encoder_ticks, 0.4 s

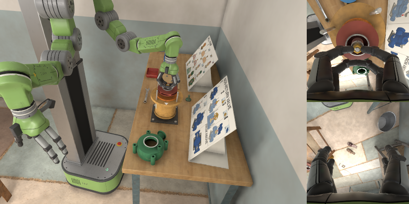R joints 73 -17 86 48 109 160 46, 204 -590 304, 0 0 -100, 99 -17 0, 126, tips 18 -74 147, 18 74 147, -18 74 147, -18 -74 147. L joints -23 8 39 65 126 145 -44, 509 -5 214, -1 -7 -100, 98 -20 0, 13, tips 19 13 131, 18 -16 130, -18 -5 130, -18 5 129. Torso joints 831. Base. Camera 619 -922 836, -15 77 -62, 97 23 5
2876,1858,3027,2590,3291,3871,2575,126,18,-74,147,18,74,147,-18,74,147,-18,-74,147,1784,2139,2494,2792,3484,3698,1542,13,19,13,131,18,-16,130,-18,-5,130,-18,5,129,831,0,0,2048

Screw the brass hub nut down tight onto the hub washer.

2877,1856,3029,2591,3291,3871,2574,126,18,-74,147,18,74,147,-18,74,147,-18,-74,147,1784,2140,2482,2806,3483,3700,1598,0,19,11,129,18,-12,129,-18,-1,128,-18,0,128,831,0,0,2048
